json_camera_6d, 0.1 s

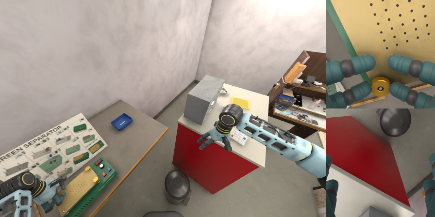R 257 186 563, 0 73 68, -100 0 0, 112, tips 19 -66 131, 19 66 131, -19 66 131, -19 -66 131. L -503 426 542, 7 70 72, 54 58 -61, 11, tips 19 15 107, 19 -13 106, -19 -18 108, -19 18 109. Base. Head 0 43. Camera 776, 0 -73 -68
{"right": {"position": [0.257, 0.186, 0.563], "rotation": [0.003, 0.683, -0.730, -1.000, 0.002, -0.002], "gripper": 0.112, "thumb": [0.019, -0.066, 0.131], "index": [0.019, 0.066, 0.131], "middle": [-0.019, 0.066, 0.131], "ring": [-0.019, -0.066, 0.131]}, "left": {"position": [-0.503, 0.426, 0.542], "rotation": [0.837, -0.429, 0.339, 0.543, 0.576, -0.611], "gripper": 0.011, "thumb": [0.019, 0.015, 0.107], "index": [0.019, -0.013, 0.106], "middle": [-0.019, -0.018, 0.108], "ring": [-0.019, 0.018, 0.109]}, "base": [0.000, 0.000, 0.000], "head": [0.000, 0.751]}

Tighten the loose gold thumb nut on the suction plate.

{"right": {"position": [0.257, 0.186, 0.563], "rotation": [0.003, 0.684, -0.730, -1.000, 0.002, -0.001], "gripper": 0.112, "thumb": [0.019, -0.066, 0.131], "index": [0.019, 0.066, 0.131], "middle": [-0.019, 0.066, 0.131], "ring": [-0.019, -0.066, 0.131]}, "left": {"position": [-0.500, 0.434, 0.534], "rotation": [0.996, -0.076, -0.050, 0.015, 0.683, -0.731], "gripper": 0.011, "thumb": [0.019, 0.014, 0.107], "index": [0.019, -0.013, 0.106], "middle": [-0.019, -0.013, 0.106], "ring": [-0.019, 0.013, 0.106]}, "base": [0.000, 0.000, 0.000], "head": [-0.001, 0.751]}
